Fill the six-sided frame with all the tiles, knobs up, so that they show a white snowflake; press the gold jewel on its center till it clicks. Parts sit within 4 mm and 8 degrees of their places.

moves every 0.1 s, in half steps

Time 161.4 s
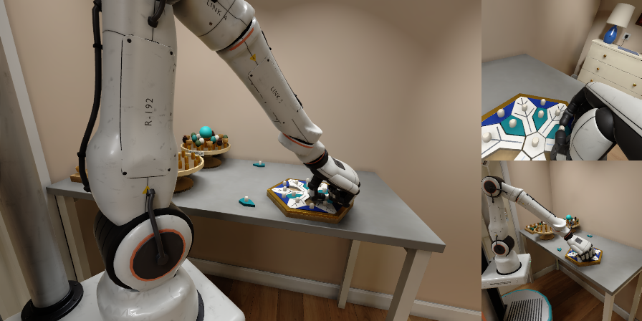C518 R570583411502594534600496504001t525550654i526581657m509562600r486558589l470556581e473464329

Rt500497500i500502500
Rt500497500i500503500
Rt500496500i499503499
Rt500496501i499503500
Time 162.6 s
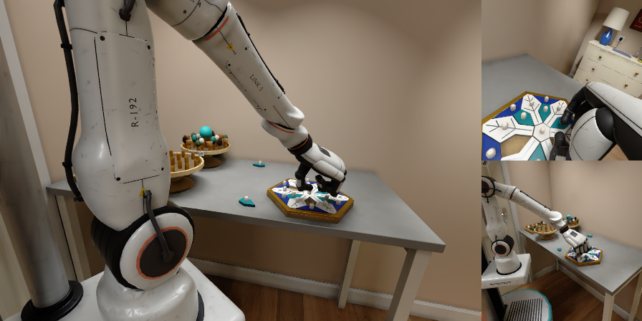C518 R558575411504596528600496501007t525546655i525588657m509561604r486558593l469556584e465464322

R400492504484504502500
R397496504483504503500
R395498505483504503500
R397502504483504503500
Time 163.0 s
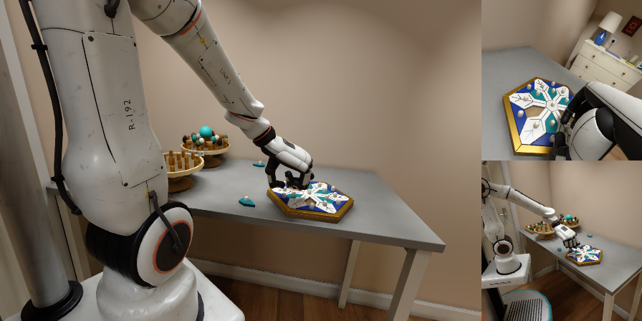C518 R536574412506599516600495497007t525546655i525588657m509561605r486558593l470556585e461464315

R395504505483504503500
R401506505483504503500
R401510505482504505500
R415516505485504505500
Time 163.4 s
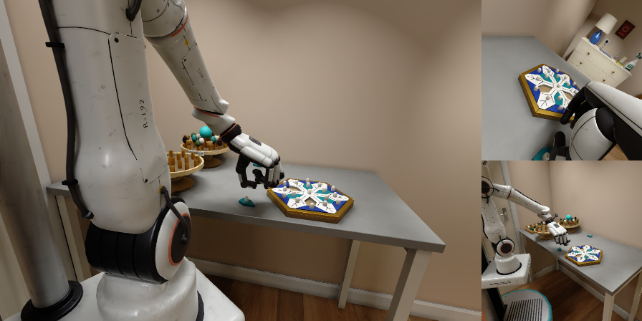C518 R515576412507600504600494494007t525546655i525587657m509561605r486558593l470556585e464464315

R434520503489502506500
R458522501492502506500
R479518499
R493514499
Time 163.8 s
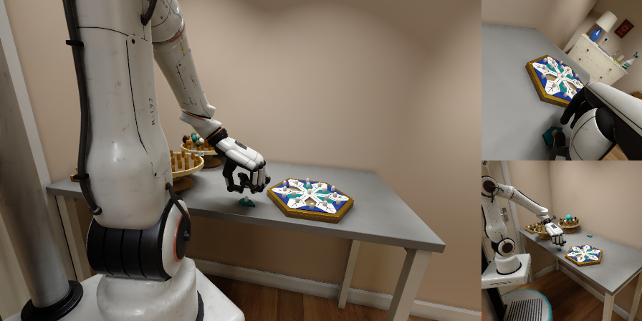C518 R506580412505600499600495492007t525546655i525588657m509561605r486558593l470556585e465464321

hold
hold
hold
R500508500
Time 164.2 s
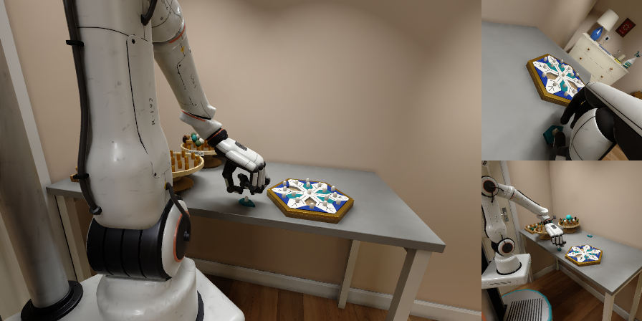C518 R506581412504600500600496492007t525546655i525588657m509561605r486558593l470556585e465464321

R501518501
R500524500
R501524499t499502500i500496499
R501518499t500505500i501494500
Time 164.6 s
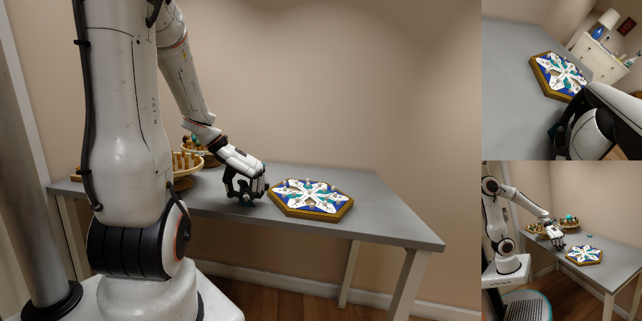C518 R506586412504600499600496493005t524547655i525585657m509561605r486558593l470556585e465464325

R501512499i501494500
R500506497t500504500i501495500
Rt500498500i500499500
Rt500499499i500499499m500500498r500500499l500500499
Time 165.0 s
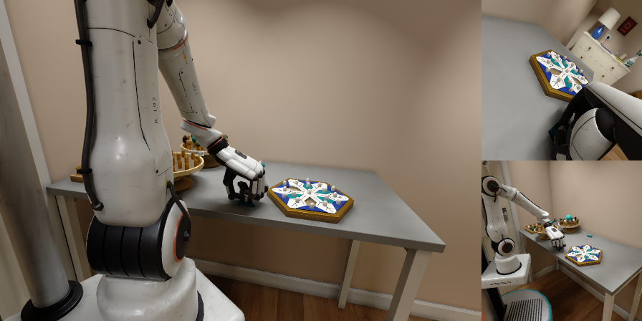C518 R506587412504600500600496493001t525549655i526581657m509561605r486558593l470556585e465464326

Rt500500499m500500497r500500497l500500497
Rt500502499i500498499m500500496r500500496
R500500500l500500497
Rm500500498
